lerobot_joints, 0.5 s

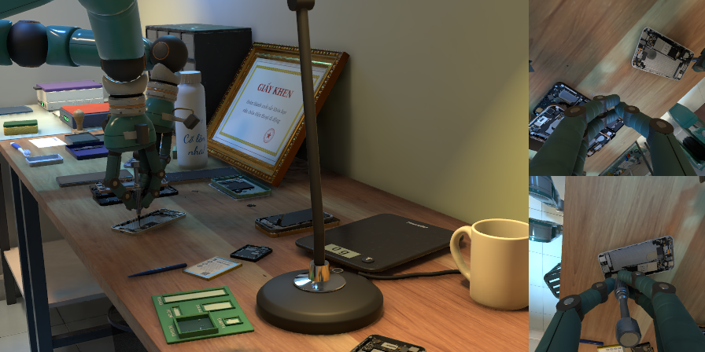R joints 132 51 -114 103 106 -58 54, 496 -97 55, 1 -1 -100, 96 28 1, 3, tips 0 -9 145, 12 9 146, -12 13 145. L joints 107 35 -73 60 -77 93 -91, 563 48 56, -29 -12 -95, -70 -65 29, 0, tips 0 6 145, 12 -4 146, -12 -3 146. Torso joints 382. Base. Camera 172 -1256 391, 43 87 -25, 90 -45 -2
{"right_j1.pos": 132.5, "right_j2.pos": 50.7, "right_j3.pos": -114.5, "right_j4.pos": 103.1, "right_j5.pos": 105.6, "right_j6.pos": -58.1, "right_j7.pos": 54.0, "right_grip.pos": 2, "right_thumb_x.pos": 0.0, "right_thumb_y.pos": -9.3, "right_thumb_z.pos": 145.1, "right_index_x.pos": 11.5, "right_index_y.pos": 8.8, "right_index_z.pos": 145.8, "right_middle_x.pos": -11.5, "right_middle_y.pos": 12.9, "right_middle_z.pos": 145.4, "left_j1.pos": 106.5, "left_j2.pos": 34.9, "left_j3.pos": -73.0, "left_j4.pos": 59.5, "left_j5.pos": -77.4, "left_j6.pos": 92.7, "left_j7.pos": -90.5, "left_grip.pos": 0, "left_thumb_x.pos": 0.0, "left_thumb_y.pos": 5.7, "left_thumb_z.pos": 145.1, "left_index_x.pos": 11.5, "left_index_y.pos": -3.9, "left_index_z.pos": 146.3, "left_middle_x.pos": -11.5, "left_middle_y.pos": -3.2, "left_middle_z.pos": 146.3, "t1.pos": 382.2, "forward.pos": 0.0, "left.pos": 0.0, "turn_left.pos": 0.0}

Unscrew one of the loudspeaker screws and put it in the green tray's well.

{"right_j1.pos": 132.7, "right_j2.pos": 50.1, "right_j3.pos": -115.3, "right_j4.pos": 102.8, "right_j5.pos": 105.9, "right_j6.pos": -57.3, "right_j7.pos": 54.0, "right_grip.pos": 0, "right_thumb_x.pos": 0.0, "right_thumb_y.pos": 4.7, "right_thumb_z.pos": 138.1, "right_index_x.pos": 11.5, "right_index_y.pos": 4.8, "right_index_z.pos": 143.8, "right_middle_x.pos": -11.5, "right_middle_y.pos": -5.1, "right_middle_z.pos": 137.4, "left_j1.pos": 106.5, "left_j2.pos": 34.9, "left_j3.pos": -73.0, "left_j4.pos": 59.5, "left_j5.pos": -77.4, "left_j6.pos": 92.7, "left_j7.pos": -90.5, "left_grip.pos": 0, "left_thumb_x.pos": 0.0, "left_thumb_y.pos": 3.9, "left_thumb_z.pos": 144.4, "left_index_x.pos": 11.5, "left_index_y.pos": -2.4, "left_index_z.pos": 145.4, "left_middle_x.pos": -11.5, "left_middle_y.pos": -1.6, "left_middle_z.pos": 145.9, "t1.pos": 382.3, "forward.pos": 0.2, "left.pos": 0.0, "turn_left.pos": 0.0}
